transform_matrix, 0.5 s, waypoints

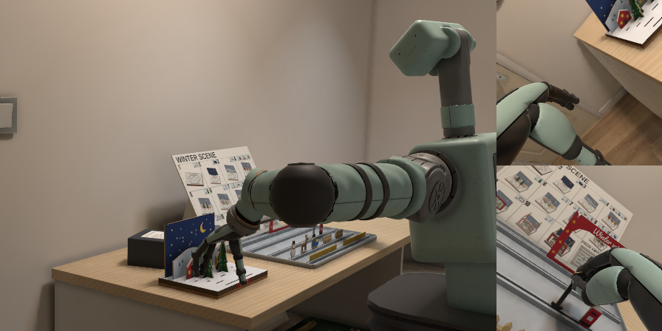R 609 -539 61, 43 19 -88, 90 -9 42, 0, tips 19 52 96, 19 63 107, 4 61 106. L 403 310 124, 0 0 -100, -100 0 0, 81, tips 13 10 103, 18 -89 104, 3 -90 105. Base. Camera -323 1403 508, 52 -84 -13, -85 -53 4
right matrix: -0.001 0.905 0.426 0.609 0.977 -0.089 0.192 -0.539 0.212 0.417 -0.884 0.061; gripper: 0.000; thumb: 0.019 0.052 0.096; index: 0.019 0.063 0.107; middle: 0.004 0.061 0.106
left matrix: 0.001 -1.000 -0.004 0.403 -1.000 -0.001 -0.001 0.310 0.001 0.004 -1.000 0.124; gripper: 0.081; thumb: 0.013 0.010 0.103; index: 0.018 -0.089 0.104; middle: 0.003 -0.090 0.105
base: 0.000 0.000 0.000

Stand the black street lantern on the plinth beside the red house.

right matrix: -0.001 0.904 0.426 0.609 0.977 -0.089 0.192 -0.522 0.212 0.417 -0.884 0.112; thumb: 0.018 0.052 0.096; index: 0.018 0.062 0.106
left matrix: 0.001 -1.000 -0.004 0.403 -1.000 -0.001 -0.002 0.310 0.002 0.004 -1.000 0.124
